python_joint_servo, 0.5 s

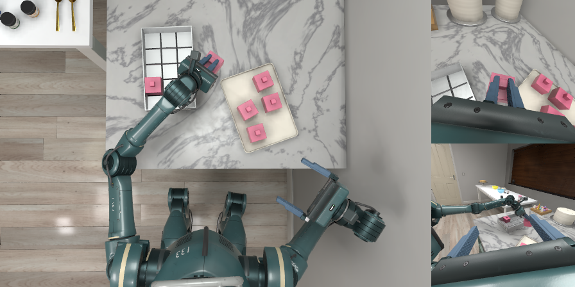R joints 53 37 20 126 105 -92 168, 351 -208 341, 44 89 -14, 87 -39 30, 110. L joints 79 14 -55 66 -125 64 12, 704 28 148, 67 -41 -62, -52 -86 0, 17. Torso joints 249. Base. Camera 407 13 1095, 3 -2 -100, 8 -100 2
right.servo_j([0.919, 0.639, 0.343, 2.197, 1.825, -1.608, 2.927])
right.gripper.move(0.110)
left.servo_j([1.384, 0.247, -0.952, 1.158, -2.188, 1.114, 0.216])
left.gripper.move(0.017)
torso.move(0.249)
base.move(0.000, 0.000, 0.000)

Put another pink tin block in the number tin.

left.servo_j([1.420, 0.247, -1.001, 1.096, -2.439, 1.178, 0.565])
left.gripper.move(0.011)
